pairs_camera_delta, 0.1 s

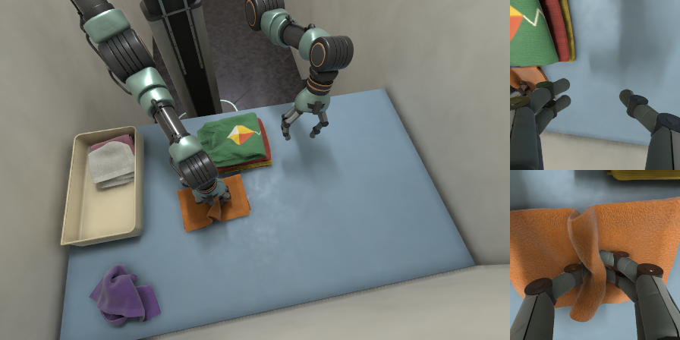R -126 96 765, 1 40 91, 96 -25 10, 6, tips 0 -11 144, 12 11 145, -12 13 145. L 134 -108 705, -14 62 77, 99 0 17, 61, tips 0 39 146, 12 -38 147, -12 -38 147. Base. Camera 760, 0 -40 -92

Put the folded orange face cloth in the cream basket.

R: position x=-1 y=+0 z=+3 rotation rx=+0.1 ry=-0.2 rz=+0.0 grip=-6 thumb thumb_x=+0 thumb_y=+26 thumb_z=-15 index index_x=+0 index_y=-22 index_z=-11 middle middle_x=+0 middle_y=-21 middle_z=-10 | L: position x=+0 y=+0 z=+0 grip=+1 thumb thumb_x=+0 thumb_y=+0 thumb_z=+0 index index_x=+0 index_y=+0 index_z=+0 middle middle_x=+0 middle_y=+0 middle_z=+0 | base forward=+0 left=+0 turn_left=+0.0
